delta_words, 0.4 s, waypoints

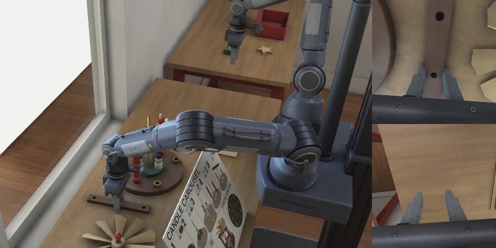R 231 861 1699, 0 100 0, -29 0 -96, 36. L -171 1098 1111, 0 100 0, -22 0 -98, 27. Base. Camera 1873, 2 57 82, 100 -4 0

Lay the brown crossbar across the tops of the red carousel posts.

R tipaway 0 L right 8 up 70 away 7 ccw 9 close 27 B500500500
